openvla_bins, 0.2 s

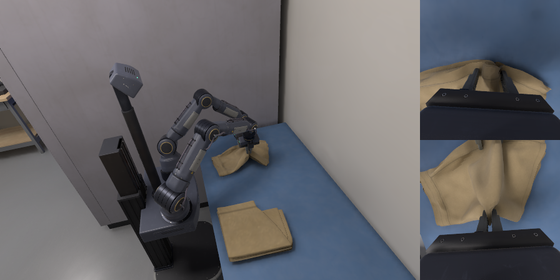R 234 68 1462, 11 67 74, 98 -21 5, 7. L 230 31 1668, 14 80 58, 94 -29 17, 49. Base. Camera 1049, -14 -80 -58

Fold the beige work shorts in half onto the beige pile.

128 128 128 128 128 128 13 128 128 128 128 129 129 92 128 128 128
